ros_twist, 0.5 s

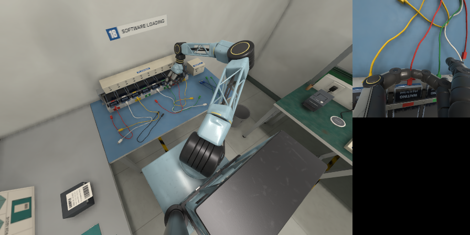R 687 -326 853, -14 24 -96, 1 97 24, 0, tips 0 -11 159, 30 94 176, 0 7 162, -30 94 176. Base. Camera -3 163 1631, 44 -31 -85, -57 -82 0

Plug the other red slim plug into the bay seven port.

twist: {linear: {x: 0.000, y: 0.000, z: 0.000}, angular: {x: 0.00, y: 0.00, z: 0.00}}
gripper: {position: 0.017}
thumb: {thumb_x: 0.000, thumb_y: -0.052, thumb_z: 0.019}
index: {index_x: 0.000, index_y: 0.062, index_z: -0.040}
middle: {middle_x: 0.000, middle_y: 0.076, middle_z: 0.031}
ring: {ring_x: 0.000, ring_y: 0.058, ring_z: -0.038}
cmd_vel: {linear: {x: -0.001, y: 0.000}, angular: {z: -0.002}}
